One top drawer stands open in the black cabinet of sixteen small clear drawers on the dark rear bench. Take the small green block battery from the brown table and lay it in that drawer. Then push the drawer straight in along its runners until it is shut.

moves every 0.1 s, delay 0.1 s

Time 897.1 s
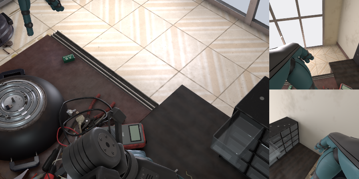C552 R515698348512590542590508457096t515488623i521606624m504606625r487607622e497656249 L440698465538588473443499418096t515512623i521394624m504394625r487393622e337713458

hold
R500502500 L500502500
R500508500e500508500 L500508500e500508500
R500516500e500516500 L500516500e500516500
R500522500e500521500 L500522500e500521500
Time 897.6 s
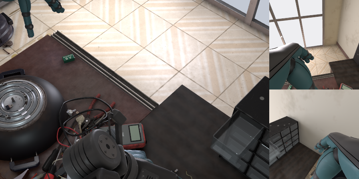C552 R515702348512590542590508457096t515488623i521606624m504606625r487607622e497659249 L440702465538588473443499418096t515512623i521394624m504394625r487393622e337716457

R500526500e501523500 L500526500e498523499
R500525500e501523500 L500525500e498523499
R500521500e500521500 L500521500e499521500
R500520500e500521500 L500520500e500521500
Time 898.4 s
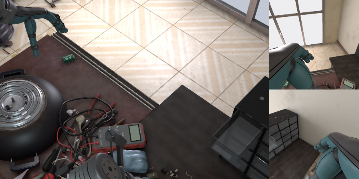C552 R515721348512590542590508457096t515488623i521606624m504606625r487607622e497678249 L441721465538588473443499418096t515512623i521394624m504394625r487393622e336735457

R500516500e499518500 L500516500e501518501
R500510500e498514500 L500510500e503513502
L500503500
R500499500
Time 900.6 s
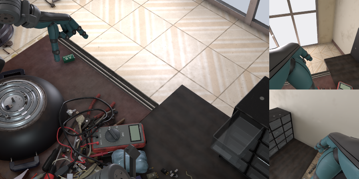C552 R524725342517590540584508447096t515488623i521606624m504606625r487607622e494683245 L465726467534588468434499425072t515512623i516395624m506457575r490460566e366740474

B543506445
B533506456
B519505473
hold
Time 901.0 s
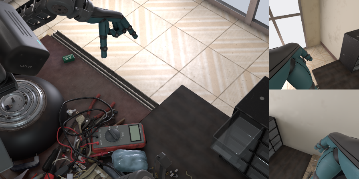C552 R535725335523590538575508435096t515488623i521606624m504606625r487607622e490683244 L495725467529588464423499436072t515512623i516395624m506457575r490460566e394740488

hold
hold
hold
hold
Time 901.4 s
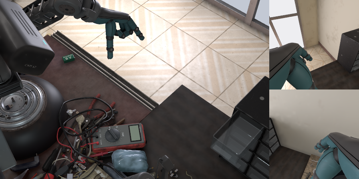C552 R534725334523590537575508434096t515488623i521606624m504606625r487607622e490683244 L495726466529588463423499436072t515512623i516395624m506457575r490460566e393740488

hold
hold
hold
hold
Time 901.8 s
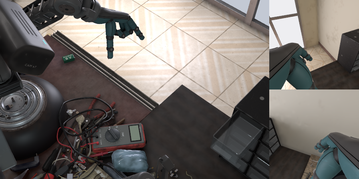C552 R534725335523590537575508434096t515488623i521606624m504606625r487607622e490683244 L495726467529588463423499436072t515512623i516395624m506457575r490460566e393740488

L493504507501497500500t500491502i500509502
L485510514501493500500t500488501i500511501
L476516522502489500500t500487501i500513501
L470519527503487500500t500489500i500511500
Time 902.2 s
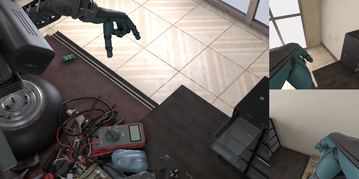C552 R534725335523590537575508434096t515488623i521606624m504606625r487607622e490683244 L491729471532589467428500431057t515502625i516405625m506457575r490460566e384741489

L468522530503485500500t500489500i500512500
L467524532502484500500t500488500i500512500
L467524532502484500500t500489500i500511500
L468524531502485500500t500491500i500505500e447470495
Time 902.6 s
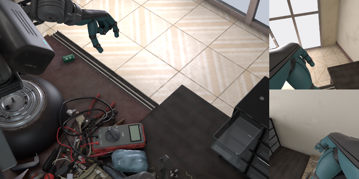C552 R534725335523590537575508434096t515488623i521606624m504606625r487607622e490683244 L477738484538590478445503417036t515489625i516419625m506457575r490460566e362737488

L472522527502486500500t500498500i500504500e459481492
L475520523502488501500t500498500e477512487
L475521522501488501500i500503500e484531482
L472525525501486501500t500490498i500511498m500500498r500500498e483532479
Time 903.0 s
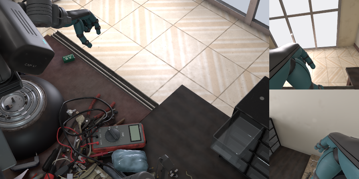C552 R534725335523590537575509434096t515488623i521606624m504606625r487607622e490683244 L467746495541590487460505408029t515484625i516424626m506457575r490460566e350734484

L468528529501485501500t500496499i500504499m500500499r500500499e481529476
L467530531501484501500t500501500i500497500r500500501e482525476
L468531530501484501500t500504501m500500501e483523476
L469532529501484500500i499496501r500500501e486520476
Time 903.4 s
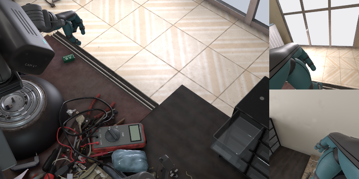C552 R534725335523590537575508434096t515488623i521606624m504606625r487607622e490683244 L452759509542591499483506402023t515480624i516427625m506457574r490460566e341750472

L470532528501485500500
L471533528500485500500
L471533527499485500500
L472535527499486500500e494510485
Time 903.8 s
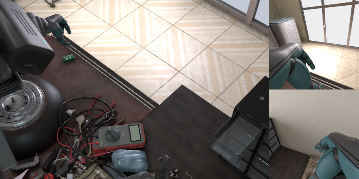C552 R534725335523590537575508434096t515488623i521606624m504606625r487607622e490683244 L439773521542590508506506400026t515482624i515425626m506457574r490460566e337757462

L473536526499486500500e496508488
L473537526498486500500e499509489
L475536524497487500500e502510490
L478535521497488500500e503509493
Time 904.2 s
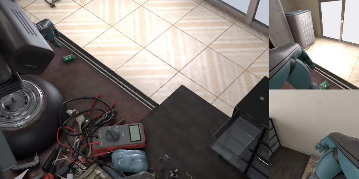C552 R534725335523590537575508434096t515488623i521606624m504606625r487607622e490683244 L427788533540591514526504404026t515482625i515425626m506457574r490460566e336761457

L481531519498489500500e504508495
L486524514499492500500e504506497
L492516508499495499500
L496508504
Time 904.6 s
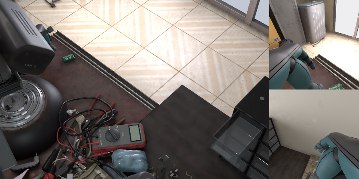C552 R534725335523590537575508434096t515488623i521606624m504606625r487607622e490683244 L420800540538591517539501408026t515482624i515425626m506457574r490460566e337764455

hold
hold
hold
L509506498
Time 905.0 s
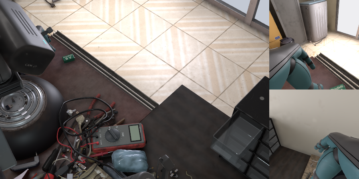C552 R534725335523590537575508434096t515488623i521606624m504606625r487607622e490683244 L419802541538591517541500409026t515482625i515425626m506457574r490460566e337764455

L518514497500501501500
L527521497
L529524497500501500500
L524525499
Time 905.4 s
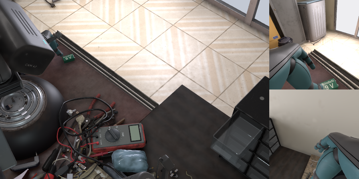C552 R534725335523590537575508434096t515488623i521606624m504606625r487607622e490683244 L429810540538591517539500408026t515482625i515425626m506457574r490460566e345768457

L517524501499501500500
L511520502e511504503
L507515502
L503508501
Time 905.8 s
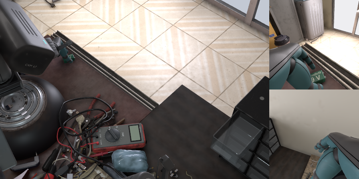C552 R534725335523590537575508434096t515488623i521606624m504606625r487607622e490683244 L435818541538591516539500408026t515482625i515425626m506457574r490460566e350770458

hold
hold
Lt500494500i500506500
hold
Lt500494500i500506500
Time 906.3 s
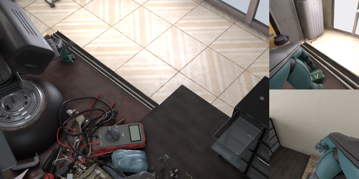C552 R534725335523590537575508434096t515488623i521606624m504606625r487607622e490683244 L435819541538591516539500408022t515479625i515427626m506457574r490460566e351771458

Lt500495500i500506500
Lt500496500i500506500
Lt500496500i501507500
Lt500495500i501507500
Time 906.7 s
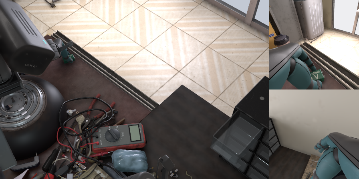C552 R534725335523590537575508434096t515488623i521606624m504606625r487607622e490683244 L435819541538591516539500408014t515473625i515433626m506457574r490460566e351771458

Lt500496499i501505499
Lt500490497i501510496m500500498r500500497
Lt501485495i502514494m500500497
Li502514495m500500497r500500497
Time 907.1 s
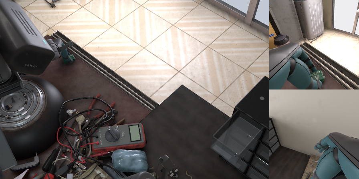C552 R534725335523590537575508434096t515488623i521606624m504606625r487607622e490683244 L435819541538591516539500408011t515473624i515436625m506457573r490460565e351771458

Lt502484496i502514496m500500497r500500497
Lm500500497r500500497
Lt502485496m500500497r500500497
hold
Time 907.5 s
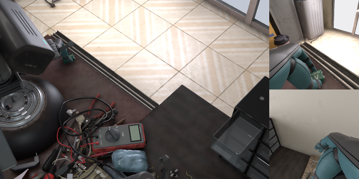C552 R534725335523590537575508434096t515488623i521606624m504606625r487607622e490683244 L435819541538591516539500408011t515471624i515436625m507457569r490460561e351771458

L500498500i502515495m500500497r500499497
L500489500500502500500
L500477500501504500500
L503465498501506500500t501486496m500500497r500499498
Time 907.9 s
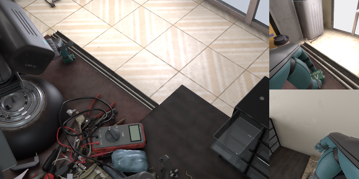C552 R534725335523590537575508434096t515488623i521606624m504606625r487607622e490683244 L435816540538591515537500407011t516472624i515436625m507457566r490459558e349769459

L508457494501509500500e490484512
L516456487501511500500e493484513
L524459481502511500500m500499499r500499499e499488512
L531465476502512500500
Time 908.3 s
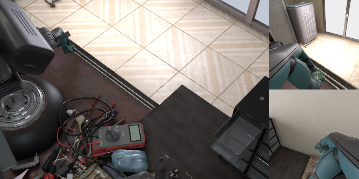C552 R534725335523590537575508434096t515488623i521606624m504606625r487607622e490683244 L440798536540591512524502403011t516472624i515436625m507457564r490458556e346763463

L534470473502512500500
L534472472502512500500
L535472472503512500500
L536472471502512500500e518495515
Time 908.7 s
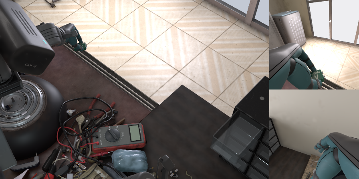C552 R534725335523590537575508434096t515488623i521606624m504606625r487607622e490683244 L454785524541591508506505400011t516472624i515436625m507456563r490457555e352762468

L536473471502512500500
L536474471502512500500
L536475470501513500500
L537476470501513500500
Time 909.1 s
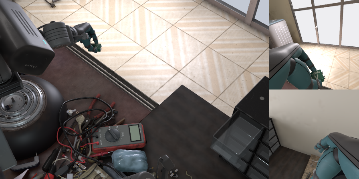C552 R534725335523590537575508434096t515488623i521606624m504606625r487607622e490683244 L470774511542591503489509401011t516472624i515436625m507456563r490457555e362761474

L537476470501513500500
L537477470501513501500
L537478470501513500500
L538478470500513500500
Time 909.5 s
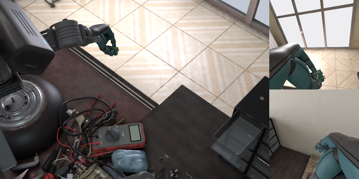C552 R534725335523590537575508434096t515488623i521606624m504606625r487607622e490683244 L486764498541591497470510405011t516472624i515436625m507456563r490457555e378762476

L538479469500513501500
L538480469500514500500
L538481469500514500500e538493499
L538482469500514501500
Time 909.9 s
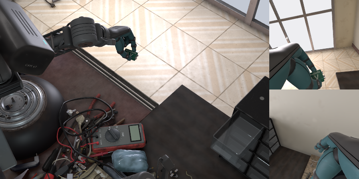C552 R535725335523590537575508434096t515488623i521606624m504606625r487607622e490683244 L502755485539592489451510413011t516472624i515436625m507456563r490457555e395760476

L539482469500513501500
L539483468499513500500
L539484467499514500500
L539485468499514501500
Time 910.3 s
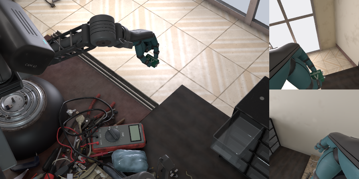C552 R534725335523590537575508434096t515488623i521606624m504606625r487607622e490683244 L519748471534592481435509425011t516472624i515436625m507456563r490457555e413756473

L540485468499514501500
L540486468499514501500
L540488467499514501500
L540489467499514501500
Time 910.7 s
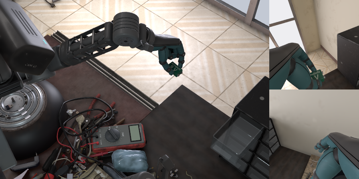C552 R534725335523590537575508434096t515488623i521606624m504606625r487607622e490683244 L536742457527592473420506440011t516472624i515436625m507456563r490457555e430748467

L540489467498514501500e533475483
L540490467498514501500e531467486
L540490468498514501500e530466482
L538492470498513501500
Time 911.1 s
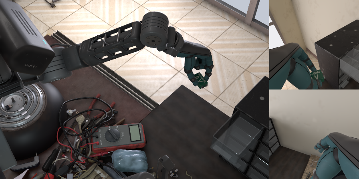C552 R534725335523590537575508434096t515488623i521606624m504606625r487607622e490683244 L553737442518592466409503458011t516472624i515436625m507456563r490457555e445735459

L533494472498511501500
L525496478498508501500
L517498486499505501500e512480485
L508499494500503500500
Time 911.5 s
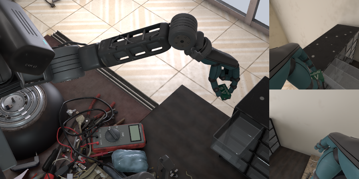C552 R534725335523590537575508434096t515488623i521606624m504606625r487607622e490683244 L566735432511591461404500472011t516472624i515436625m507456563r490457555e454724449

hold
hold
L503502491501499500500e501496499
L506504480502499500500e503493496
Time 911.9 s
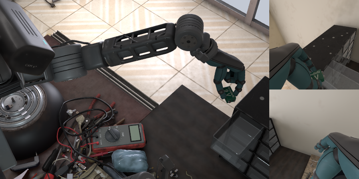C552 R534725335523590537575508434096t515488623i521606624m504606625r487607622e490683244 L567735430511592461404500474011t516472624i515436625m507456563r490457555e454723448

L509504469503500500500e506488491
L510507463504500501500e508483487
L510508462504500501500e510484482
L509511465504500501500e509486481
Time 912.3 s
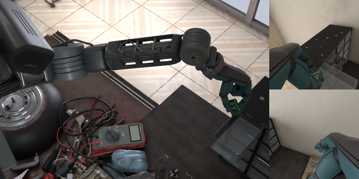C552 R534725335523590537575508434096t515488623i521606624m504606625r487607622e490683244 L571737417510594466404500473011t516472624i515436625m507456563r490457555e458717443

L507516473e506492486
L504522484502500500500e504498493
L502527493e500503500
L501528498500500500500e499501504
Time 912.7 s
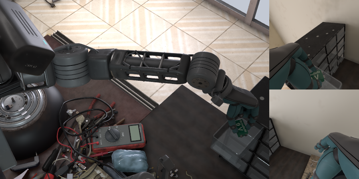C552 R534725335523590537575508434096t515488623i521606624m504606625r487607622e490683244 L574745407509595470404501474011t516472624i515436625m507456563r490457555e459715439

L500528501e498504505
L500526501e500503503
L500523500e499503502
L500517500e501499501
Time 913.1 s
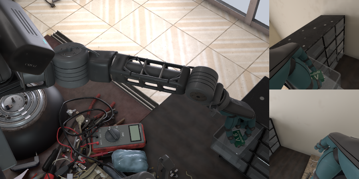C552 R534725335523590537575508434096t515488623i521606624m504606625r487607622e490683244 L574758407509595469404500474011t516472624i515436625m507456563r490457555e459716440

L500513500e500498501
L500509500t501489497i502511497
L500505500t500496499i500504499
Lt500501500i500499500
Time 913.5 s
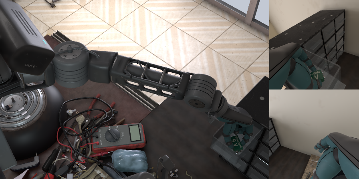C552 R534725335523590537575508434096t515488623i521606624m504606625r487607622e490683244 L574762407509595469404500473011t516472624i515436625m507456563r490457555e459716440

Lt500503500i500497500
Lt500505500i500495500
Lt500506500i500493500m500501505r500502505
Lt500504500i500495500m500500506r500501505
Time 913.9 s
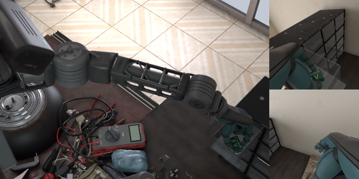C552 R534725335523590537575508434096t515488623i521606624m504606625r487607622e490683244 L574763407509595469404500473018t515476624i515432625m507456563r490457556e459716440

Lt500501500m500500506r500501505
Lm500500506r500501506
Lm499500505
Lr500501504
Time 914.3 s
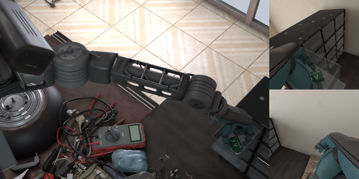C552 R534725335523590537575508434096t515488623i521606624m504606625r487607622e490683244 L574763407509595469404500473022t515479624i515428625m507456570r490459562e459716440

hold
Lm500500501
L500498500
L500489500
L500478500
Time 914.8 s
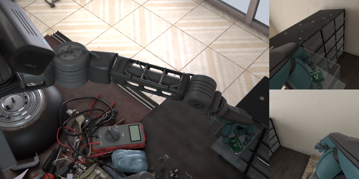C552 R534725335523590537575508434096t515488623i521606624m504606625r487607622e490683244 L574762407509595469404500473022t515478624i515428625m506456574r490460566e459716440

L499467500501500500500
L497461498502500499500
L488466491506499495500e492478518
L478476484510498491500
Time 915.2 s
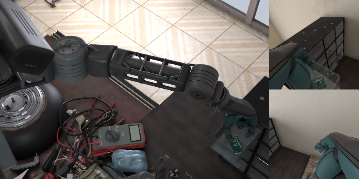C552 R535725335523590537575508434096t515488623i521606624m504606625r487607622e490683244 L573748406511595471404503473022t515478624i515428625m506456574r490460566e457708444

L471489480513498489500
L470497478513498489500
L470500477513498488500
L470502478513498488500e496489505
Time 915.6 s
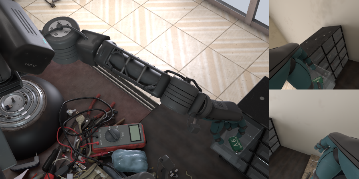C552 R534725335523590537575508434096t515488623i521606624m504606625r487607622e490683244 L562743398527596490407523473022t515478624i515428625m506456574r490460566e453702453

L473511480513498489500e499494500
L478522483511498491500e503502495
L487532490506499495500
L497536498
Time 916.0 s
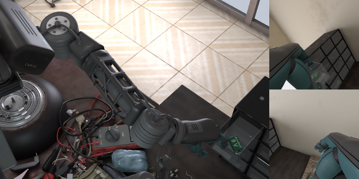C552 R534725335523590537575508434096t515488623i521606624m504606625r487607622e490683244 L551750391541591508412542476022t515478624i515428625m506456574r490460566e453703452

L501531502
L502522501
L501511500
Le501497498
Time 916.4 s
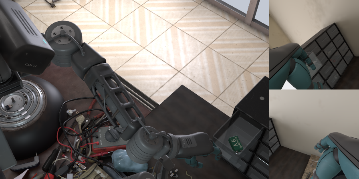C552 R534725335523590537575508434096t515488623i521606624m504606625r487607622e490683244 L551762392541591508413542476022t515478624i515428625m506456574r490460566e454709451

L500500501501500500500
L500500500
L501500500
L505499505
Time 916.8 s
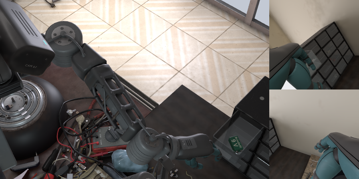C552 R534725335523590537575508434096t515488623i521606624m504606625r487607622e490683244 L551762392541591509413542476022t515478624i515428625m506456574r490460566e454707451

L510499510
L514499516
L517500519
L521500522
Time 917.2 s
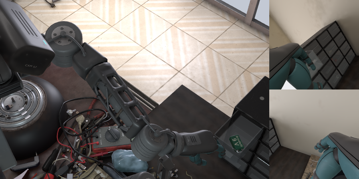C552 R534725335523590537575508434096t515488623i521606624m504606625r487607622e490683244 L556762397541591509412542476021t515478624i515428625m506456574r490460566e454708452

L523500524e500500500
L523500525e501500499
L522499524e500501499
L520500522e501503498
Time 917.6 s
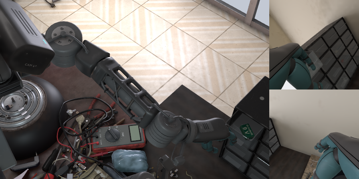C552 R534725335523590537575508434096t515488623i521606624m504606625r487607622e490683244 L566762407541591509412542476021t515478624i515428625m506456574r490460566e454709452

L517500519e502503497
L512500513e502502497
L508500508i499500500e502501497
L506500506
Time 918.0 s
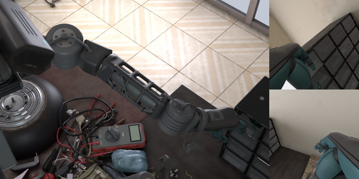C552 R534725335523590537575508434096t515488623i521606624m504606625r487607622e490683244 L572762414541591509412542476021t515478624i515428625m506456574r490460566e454710451

L505499506
L503499504
L502500502500499500500
Li500499500
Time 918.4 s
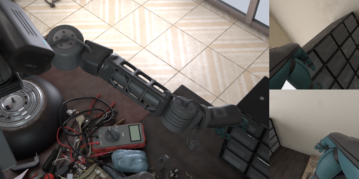C552 R534725335523590537575508434096t515488623i521606624m504606625r487607622e490683244 L574762416541591509413542476021t515478624i515430625m506456574r490460566e455710450

Li500498500
L499500500i500497501
L492500493
L485499485t500506500i500490500
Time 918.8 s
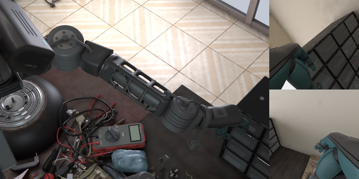C552 R534725335523590537575508434096t515488623i521606624m504606625r487607622e490683244 L574762416541591509413542476021t515478624i515430625m506456574r490460566e455710450

L477493476t500515500i500484500e496491506
L471486470i500487500e497486505
L470482469e498486503
L474481471e499489501
